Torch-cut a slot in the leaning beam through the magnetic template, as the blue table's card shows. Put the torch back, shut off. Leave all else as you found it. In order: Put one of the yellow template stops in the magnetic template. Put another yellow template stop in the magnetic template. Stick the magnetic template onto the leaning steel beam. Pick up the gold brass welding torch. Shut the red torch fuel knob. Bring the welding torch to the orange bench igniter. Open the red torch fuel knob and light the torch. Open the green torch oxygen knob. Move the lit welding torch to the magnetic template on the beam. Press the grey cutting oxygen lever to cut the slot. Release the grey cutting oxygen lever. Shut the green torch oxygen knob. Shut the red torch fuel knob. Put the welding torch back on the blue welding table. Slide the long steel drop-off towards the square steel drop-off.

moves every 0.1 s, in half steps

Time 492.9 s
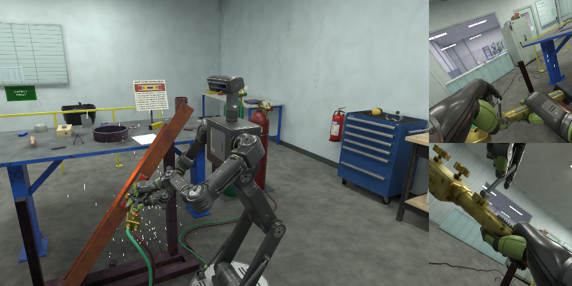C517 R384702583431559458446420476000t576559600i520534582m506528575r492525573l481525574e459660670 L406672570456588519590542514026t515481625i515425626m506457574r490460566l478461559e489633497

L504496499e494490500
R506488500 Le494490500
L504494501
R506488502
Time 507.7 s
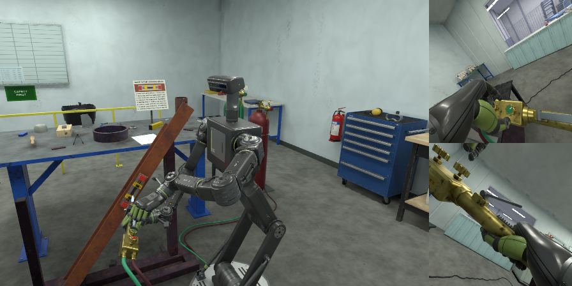C517 R396695527431559457446419476000t576559600i520534582m506528575r492525573l481525574e461665625 L424660494466591477561540568025t515481625i515425626m506457574r490460566l478461559e511610470

hold
hold
hold
hold
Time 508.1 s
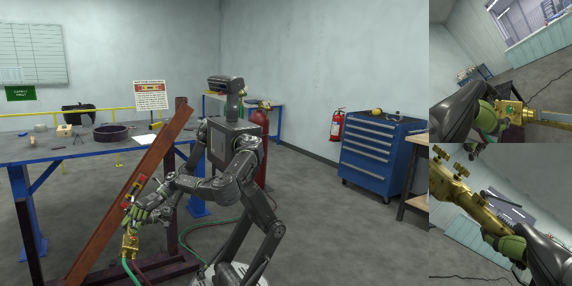C517 R396695527431559457446419476000t576559600i520534582m506528575r492525573l481525574e461665625 L424660494466591477561540568025t515481625i515425626m506457574r490460566l478461559e511610470

hold
hold
hold
hold
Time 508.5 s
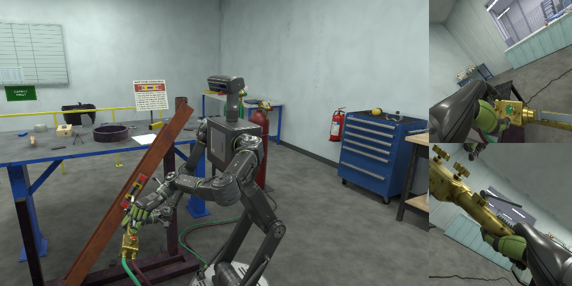C517 R396695527431559457446419476000t576559600i520534582m506528575r492525573l481525574e461665625 L424660494466591477561540568025t515481625i515425626m506457574r490460566l478461559e511610470

hold
hold
hold
hold
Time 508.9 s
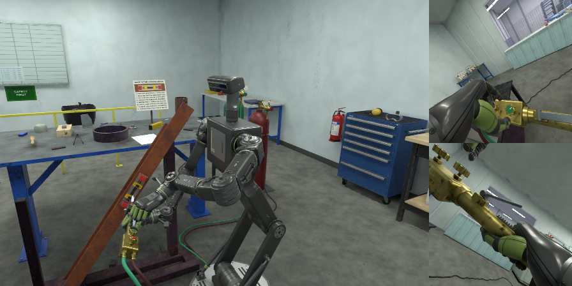C517 R396695527431559457446419476000t576559600i520534582m506528575r492525573l481525574e461665625 L424660494466591477561540568025t515481625i515425626m506457574r490460566l478461559e511610470

hold
hold
hold
hold
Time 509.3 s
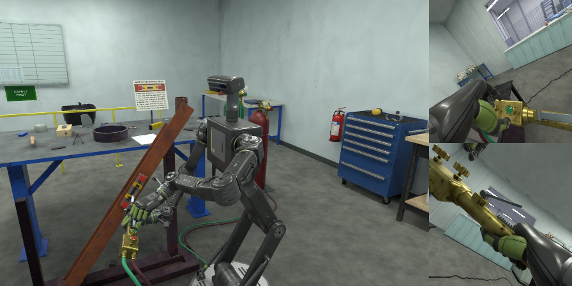C517 R396695527431559457446419476000t576559600i520534582m506528575r492525573l481525574e461665625 L424660494466591477561540568025t515481625i515425626m506457574r490460566l478461559e511610470

hold
hold
hold
hold
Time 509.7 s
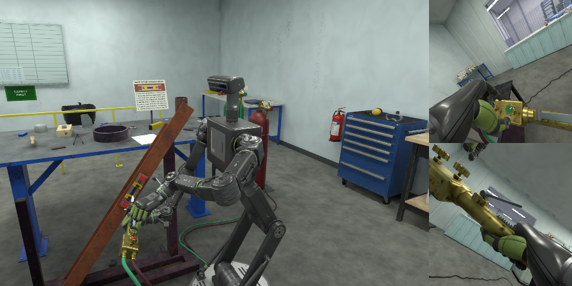C517 R396695527431559457446419476000t576559600i520534582m506528575r492525573l481525574e461665625 L424660494466591477561540568025t515481625i515425626m506457574r490460566l478461559e511610470

hold
hold
L496514499
L489532496
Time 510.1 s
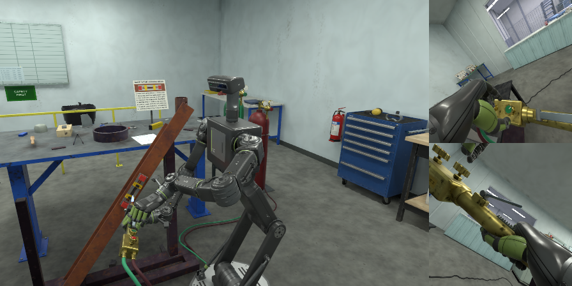C517 R396694527431559457446419476000t576559600i520534582m506528575r492525573l481525574e461665625 L424662493466591477561540568025t515481625i515425626m506457574r490460566l478461559e511610471

L487536495
L489528496499502502500
L493522495
L496516499
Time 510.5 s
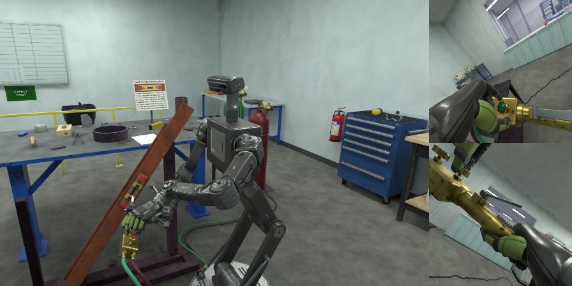C517 R396695527431559457446419476000t576559600i520534582m506528575r492525573l481525574e461665625 L421669491465591477561541568025t515481625i515425626m506457574r490460566l478461559e510614472

L499508502
hold
hold
hold
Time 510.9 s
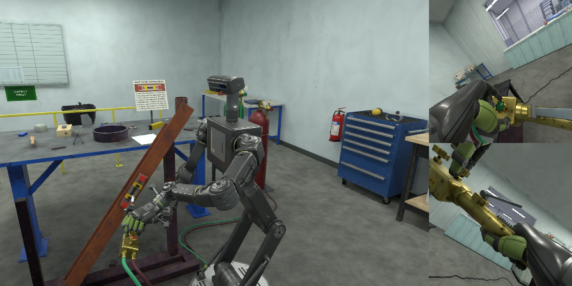C517 R396695527431559457446419476000t576559600i520534582m506528575r492525573l481525574e461665625 L421670491465591477561541568025t515481625i515425626m506457574r490460566l478461559e510615472

hold
hold
L501494503
hold
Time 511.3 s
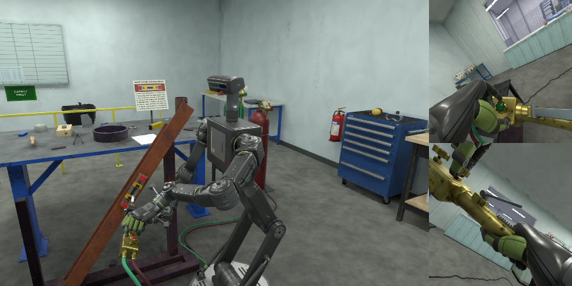C517 R396695527431559457446419476000t576559600i520534582m506528575r492525573l481525574e461665625 L420670491465591477561541568025t515481625i515425626m506457574r490460566l478461559e510615472

hold
hold
Lt501494500i500507500
hold
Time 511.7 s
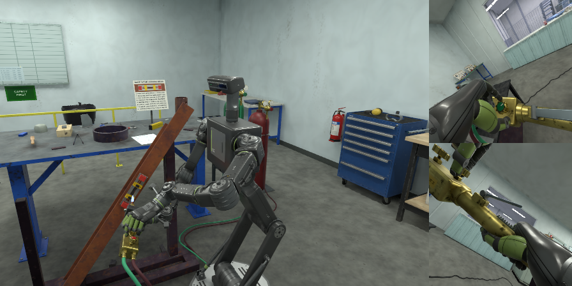C517 R396695527431559457446419476000t576559600i520534582m506528575r492525573l481525574e461665625 L420670491465591477561541568024t515480625i515426626m506457574r490460566l478461559e510615472

Li500507500
Lt500495500i500507500
Lt500495500i500507500
Li500507500
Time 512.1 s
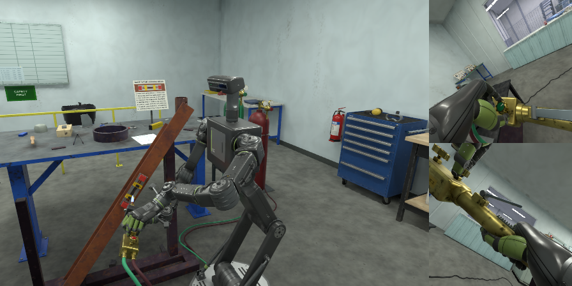C517 R396695527431559457446419476000t576559600i520534582m506528575r492525573l481525574e461665625 L420670491465591477561541568012t515473625i515435626m506457574r490460566l478461559e510615472

Li500503499
Lt500493498i501509497r500500499
Lt501485496i503516495m500500497r500500497l501500498
Lt502479493i504522492
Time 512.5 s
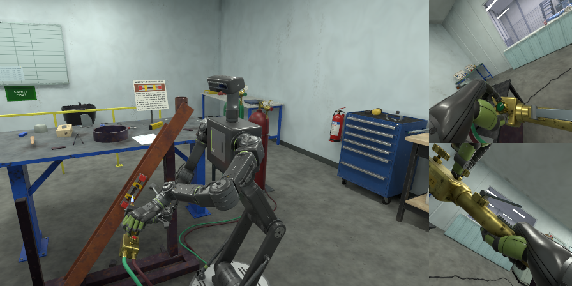C517 R396694527431558457446419476000t576559600i520534582m506528575r492525573l481525574e461665625 L420670491465591477561541568010t516472624i516438626m506456573r490460564l479461559e510615472

L503494503494512498500r500500497l501500497e504486495
L503494503482544490500t501480494m500500497r500500497l501500497
L501492503472570484500m500500497
L503494503469580481500m500500497r500500497l500500498e545454473
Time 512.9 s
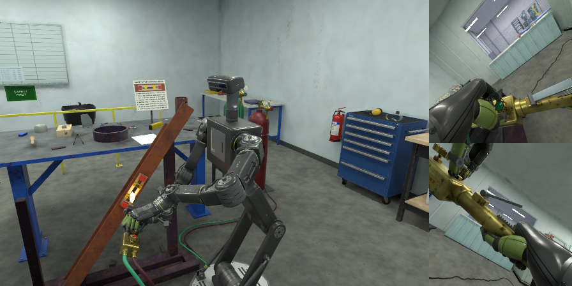C517 R396694527432558456446419477000t576559599i520534582m506528575r492525573l481526574e461665625 L420670491465591476584541535005t516469624i517441625m506456569r490460561l479461555e515610469

L503492503469582481500m500500497r500500497l500500498
L502492505469584481500e524440485
L502492505473572486500t501482494m500500497r500499497l500499498e511446493
L503492503486538493500
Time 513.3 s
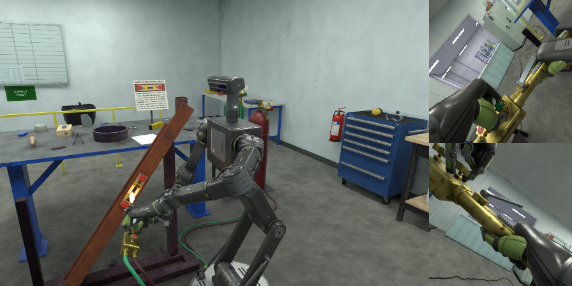C517 R396694527432558456446419477000t576559599i520534582m506528575r492525573l481526574e461666625 L420670491465591476593531482005t518469624i517441625m506456566r490460559l479461553e521599466

L503492503496512499500t499483494m500500497l500499498
hold
Lt498483494m500499498r500499499l500499499
Lt498486496i501514495
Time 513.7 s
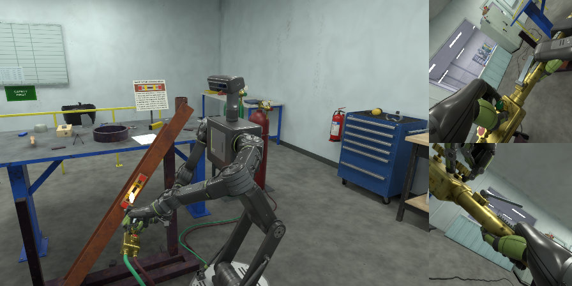C517 R396694527432558456446419477000t576559599i520534582m506528575r492525573l481526574e461665625 L420670491465591477592530477005t519468624i517441625m506456563r490459557l478459551e521598466

Lt499495499i500506499m500500501
Lt500501500i500499500r500501501l500501501
Lt501503500i501497500
Lt501504500i501496500
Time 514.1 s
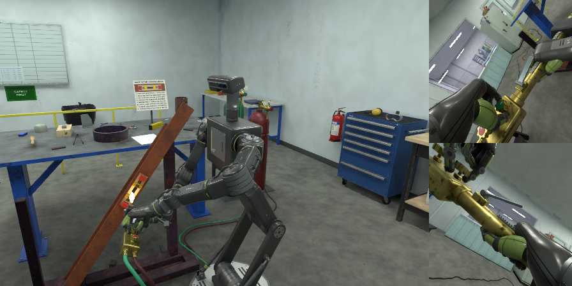C517 R396694527432558456446419477000t576559599i520534582m506528575r492525573l481526574e461665625 L420670491464591477592530477009t518471624i516438625m506456564r490459557l478460552e521598466

Lt499511500i500488500m500500502r500500503l500500502
Lt497512500i499487499m500500506r500500503
R504488501496502492500 Lt496509500i498489499m500501507l501501505
Lt498502500i499497500m500500506r499499504l501500503
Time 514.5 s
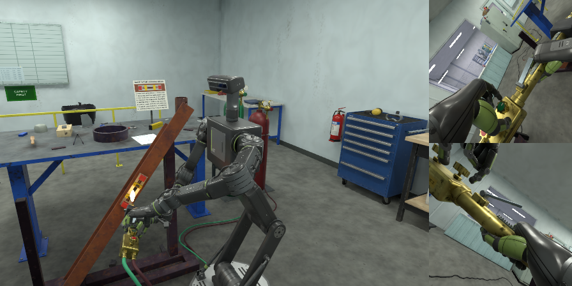C517 R396695527431559457446419476000t576559600i520534582m506528575r492525573l481526574e461665625 L420669491464591477592531477028t516483624i516424625m506457570r490459560l478461556e521597466

Lt499498500m500500505r500500504l500500503
Ll500500502
Li500501500r500500502
L503494503r500500502l500500502
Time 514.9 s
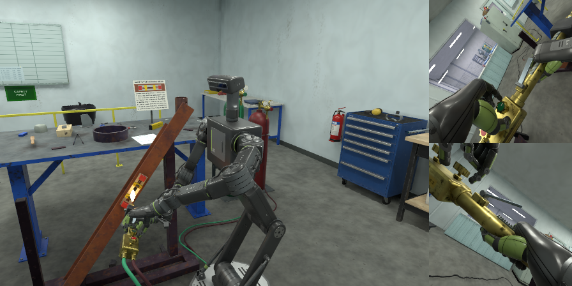C517 R396695527431559457446419476000t576559600i520534582m506528575r492525573l481526574e461665625 L420669491464591477592530477025t516481624i515425625m506457574r490459564l478461558e521597466

L509478510l501500501
L519458513501498498500l501500501
L523452506504488501500
R503488503 L523460495509476505500
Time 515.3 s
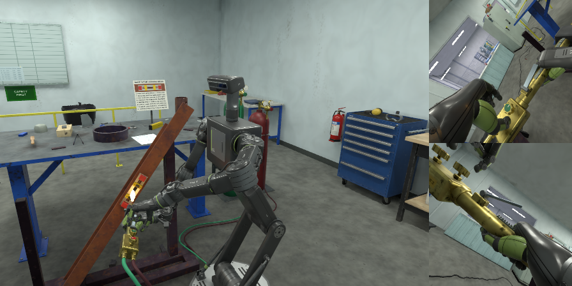C517 R396694527431559457446419476000t576559600i520534582m506528575r492525573l481526574e461665625 L424662492465591477593532483025t516481624i515425625m506457574r490459566l479461559e524594465

L517472487513470506500
L510480482512468508500
L508488482512468508500e505512498
L509490480512468508500e502508501
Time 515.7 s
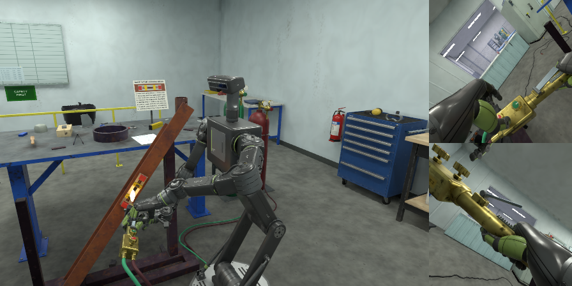C517 R396695527431559457446419476000t576559600i520534582m506528575r492525573l481526574e461665625 L426659487465591477592538509025t516481624i515425625m506457574r490459566l479461559e528596464

L510492478512468508500
L507492479512468508500
L506492483511470506500
L507494486509474505500
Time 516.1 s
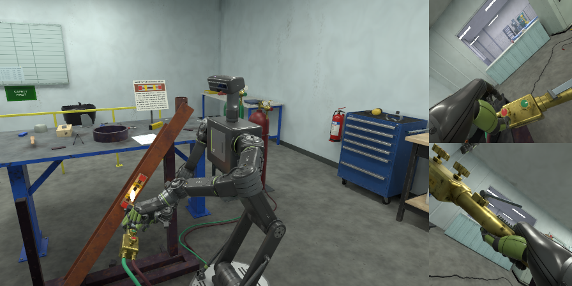C517 R396694527431559457446419476000t576559600i520534582m506528575r492525573l481526574e461665625 L427657482465591477585541533025t516481624i515425625m506457574r490459566l479461559e528598464

L506494487507478505500
L506494489507482505500
L505494493505486504500
L504494495503488503500
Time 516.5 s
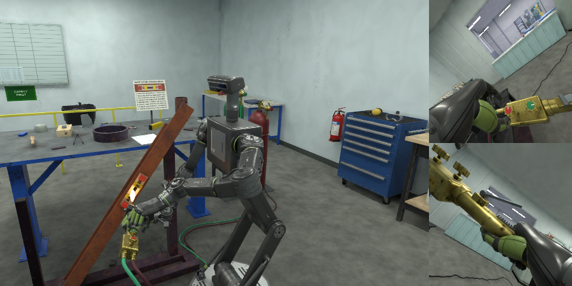C517 R396694527431559457446419476000t576559600i520534582m506528575r492525573l481526574e461665625 L428657479465591477579542545025t516481624i515425625m506457574r490459566l479461559e528600464

L503496499
hold
L503496503500500500500
hold
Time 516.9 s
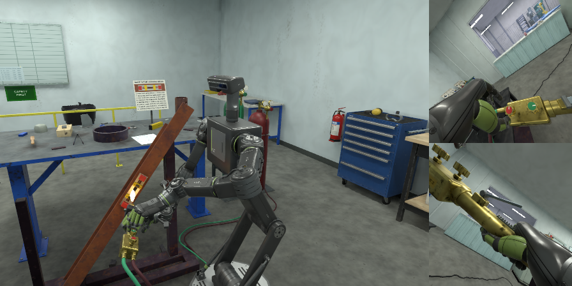C517 R396694527431559457446419476000t576559600i520534582m506528575r492525573l481526574e461665625 L428657479465591477578542547025t516481624i515425625m506457574r490459566l479461559e528600464

hold
hold
hold
hold
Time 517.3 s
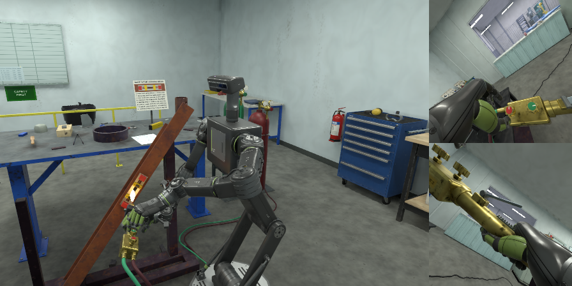C517 R396694527431559457446419476000t576559600i520534582m506528575r492525573l481526574e461665625 L428657479465591477578542547025t516481624i515425625m506457574r490459566l479461559e528600464

hold
hold
hold
hold
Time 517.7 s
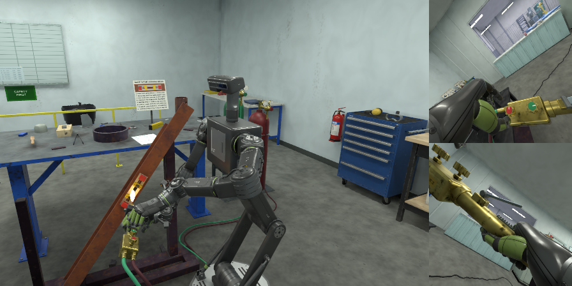C517 R396694527431559457446419476000t576559600i520534582m506528575r492525573l481526574e461665625 L428657479465591477578542547025t516481624i515425625m506457574r490459566l479461559e528600464

hold
hold
hold
hold
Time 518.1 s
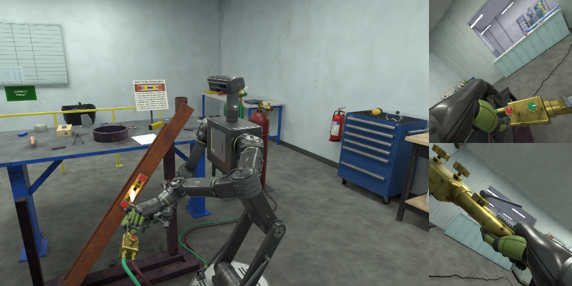C517 R396694527431559457446419476000t576559600i520534582m506528575r492525573l481526574e461665625 L428657479465591477578542547025t516481624i515425625m506457574r490459566l479461559e528600464

hold
hold
hold
hold
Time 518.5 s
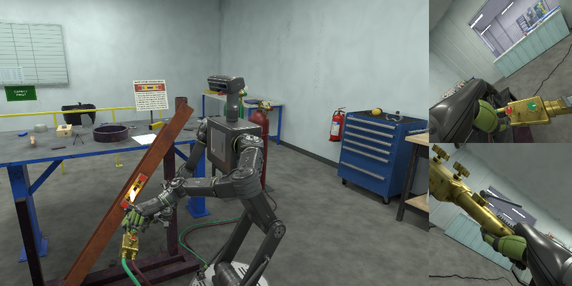C517 R396694527431559457446419476000t576559600i520534582m506528575r492525573l481526574e461665625 L428657479465591477578542547025t516481624i515425625m506457574r490459566l479461559e528600464

hold
hold
hold
hold
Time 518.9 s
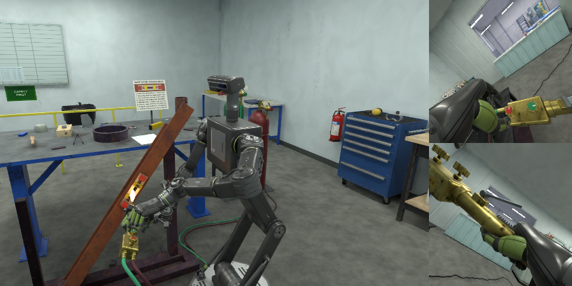C517 R396694527431559457446419476000t576559600i520534582m506528575r492525573l481526574e461665625 L428657479465591477578542547025t516481624i515425625m506457574r490459566l479461559e528600464

hold
hold
hold
hold
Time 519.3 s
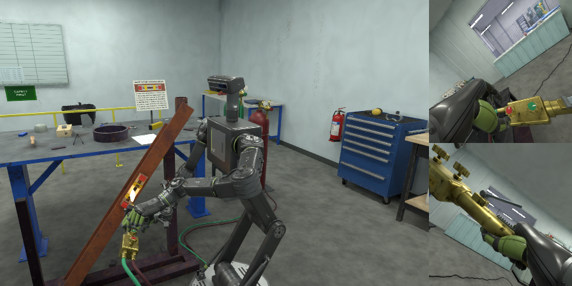C517 R396694527431559457446419476000t576559600i520534582m506528575r492525573l481526574e461665625 L428657479465591477578542547025t516481624i515425625m506457574r490459566l479461559e528600464

hold
hold
hold
hold
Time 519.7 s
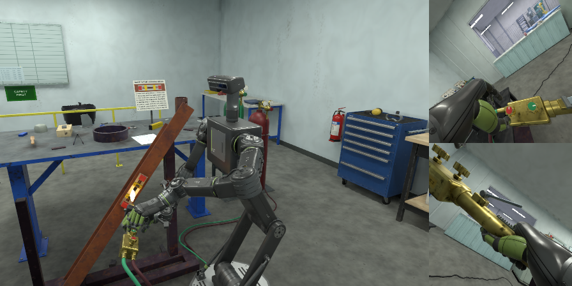C517 R396694527431559457446419476000t576559600i520534582m506528575r492525573l481526574e461665625 L428657479465591477578542547025t516481624i515425625m506457574r490459566l479461559e528600464

L500504500503490503500
L496514499507482505500
L494518498507480505500e472510507
L493518495507480505500
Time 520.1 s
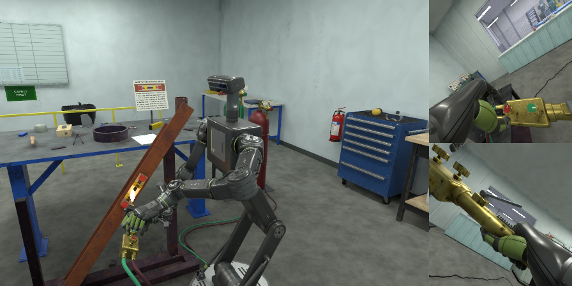C517 R396694527431559457446419476000t576559600i520534582m506528575r492525573l481526574e461665625 L427661478465591477570541558025t516481624i515425625m506457574r490459566l479461559e524602465

L493522495505484504500
L493526495503488503500
L493522495502492501500
L494518498
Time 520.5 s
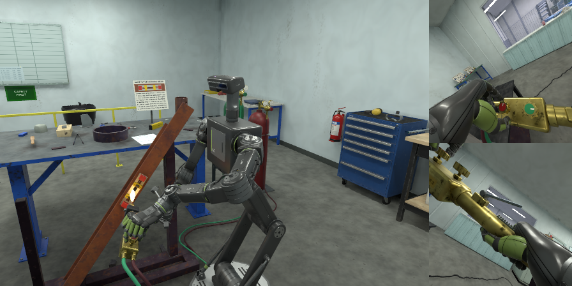C517 R396694527431559457446419476000t576559600i520534582m506528575r492525573l481526574e461665625 L425666476466591477564541565025t516481624i515425625m506457574r490459566l479461559e520605466

L497510501500500500500
hold
hold
hold
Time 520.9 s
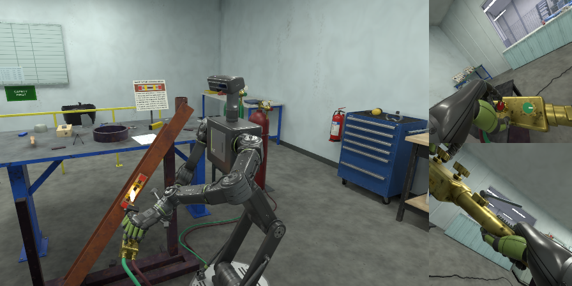C517 R396694527431559457446419476000t576559600i520534582m506528575r492525573l481526574e461665625 L425668476466591477565541565025t516481624i515425625m506457574r490459566l479461559e520606467

hold
hold
hold
R503488503
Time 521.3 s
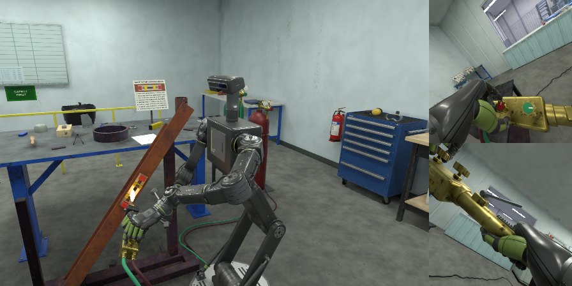C517 R396694527431559457446419476000t576558600i520534582m506528575r492525573l481526574e461665625 L425668476466591477565541565025t516481624i515425625m506457574r490459566l479461559e520606467

hold
hold
hold
Lt500496500i500504500
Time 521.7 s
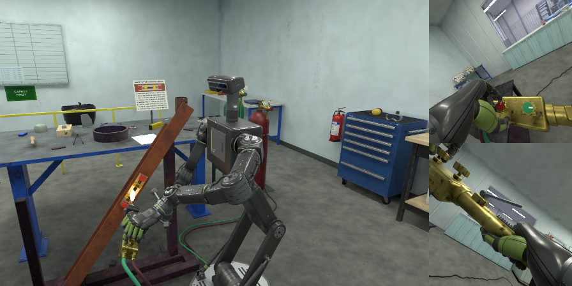C517 R396694527431559457446419476000t576559600i520534582m506528575r492525573l481526574e461665625 L425667476466591477565541565025t516481624i515425625m506457574r490459566l479461559e520606467

hold
Lt499496500i499504500
Lt499496500i499504500
Li500504500
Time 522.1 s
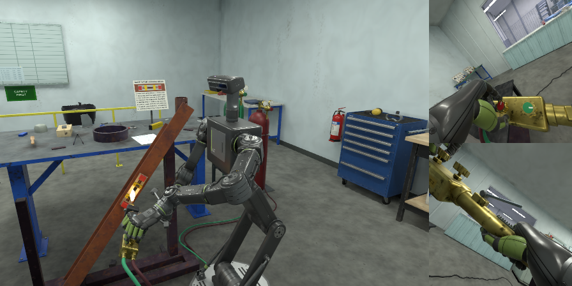C517 R396694527431559457446419476000t576559600i520534582m506528575r492525573l481526574e461665625 L425667476466591477565541565017t515476624i515430625m506457574r490459566l479461559e520606467

Lt500497500i500505500
Lt500496500i500505500
Li500505500
Lt500496500i500505500
